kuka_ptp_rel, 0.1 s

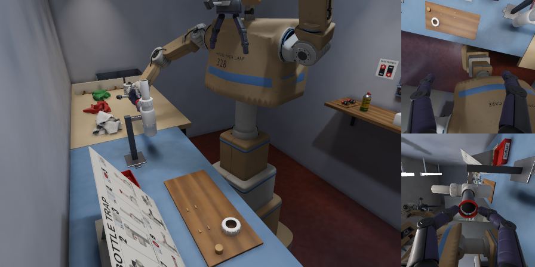R joints 39 64 -88 63 53 78 -87, 372 -340 191, 24 97 0, 1 0 -100, 35, tips 0 -26 146, 0 26 146. L joints 157 13 -100 101 -84 64 -94, 254 126 471, 0 0 -100, 0 -100 0, 126, tips 0 75 146, 0 -74 147. Torso joints 601. Base. Camera 840 715 592, -55 -70 -46, -78 63 -3

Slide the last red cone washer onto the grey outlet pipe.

R: PTP_REL {A1 1.62, A2 0.02, A3 -2.44, A4 0.98, A5 0.10, A6 -1.40, A7 -0.49}
R: GRIP(20.2)
